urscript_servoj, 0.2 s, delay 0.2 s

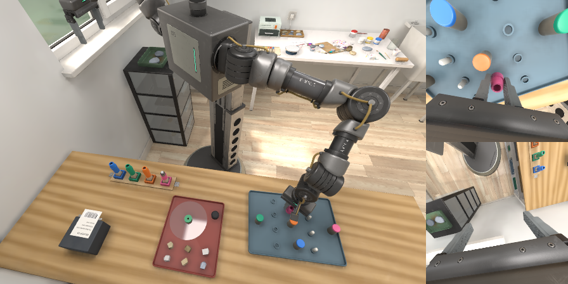R joints 158 25 -121 116 -75 54 -139, 390 -228 1351, 1 -9 -100, 79 61 -5, 110. L joints 95 116 -134 103 -52 -10 -100, 102 651 843, 0 0 -100, 11 -99 0, 27. Torso joints 824. Base. Camera 522 675 1646, -39 -50 -78, -78 63 -2
servoj([2.7600, 0.4421, -2.1075, 2.0270, -1.3009, 0.9429, -2.4206]) # right
rq_move(0) # right
servoj([1.6559, 2.0266, -2.3389, 1.7938, -0.9008, -0.1768, -1.7394]) # left
rq_move(192) # left
set_torso([0.824])
set_base([0.000, 0.000, 0.0000])

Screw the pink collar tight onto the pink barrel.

servoj([2.7561, 0.4406, -2.1078, 2.0257, -1.2993, 0.9404, -2.4195]) # right
servoj([1.5720, 2.0482, -2.0847, 2.0071, -1.1000, -0.2077, -1.4977]) # left
rq_move(255) # left
set_torso([0.825])
set_base([0.000, 0.000, 0.0003])
